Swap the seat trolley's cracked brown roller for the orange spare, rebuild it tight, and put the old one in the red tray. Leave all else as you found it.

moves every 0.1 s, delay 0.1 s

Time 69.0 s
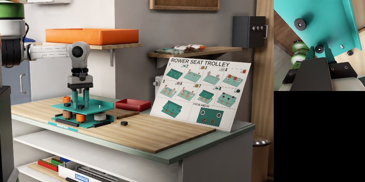C510 R441591672500600500595500532035e360535686

R500500500500560500500
R500500500500559500500e500492501
R500499500500559500500
R500499500500559500500
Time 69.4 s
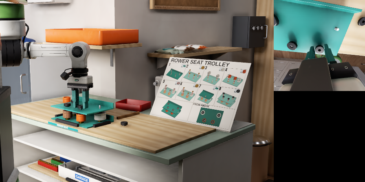C510 R441591672500600500591500459035e360533686

R500500500500560500500e502495500
R500500500501560500500
R500500500501559500500e501494500
R500500499500559500500
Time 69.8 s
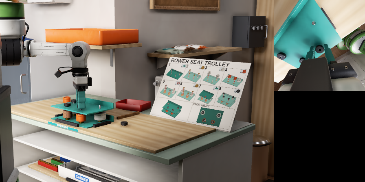C510 R441591672500600500518500402035e360530686

R500499499500560500500e501493501
R500500500500560500500
R500499500500559500500e501495500
R500498500500559500500
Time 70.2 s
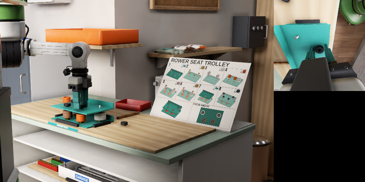C510 R441591672500600500437500422035e360528686

R500500500500560500500
R500502500500560500500e500497501
R500499500501559500500
R500499499500555500480e500495501
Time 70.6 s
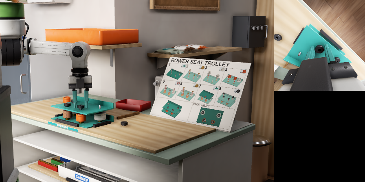C510 R441591672500600500401500486035e360527686

R500498500500536500500
R500501500
hold
R500500500500500500500
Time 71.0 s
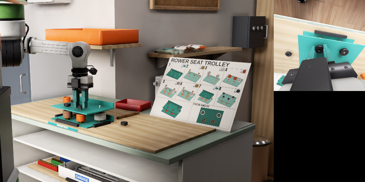C510 R441591672500600500407500538027e361525686

hold
R500500500500496500500
R500499500500477500500
R500499500500457500500
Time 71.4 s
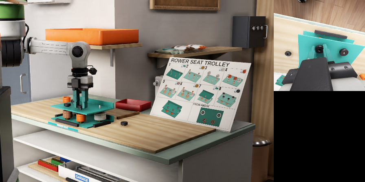C510 R441591672500600500406500533027e361525686

R500499500500446500500e498501500
R500499500500443500500
R500499500500443500500
R500499500500443500500e499502500
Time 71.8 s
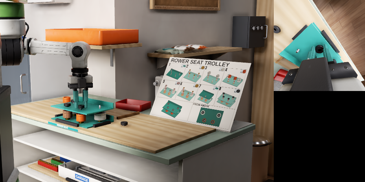C510 R441591672500600500409500458027e360527686

R500498500500443500500
R500498500500443500500
R500498500500444500500e499502500
R500498500500444500500
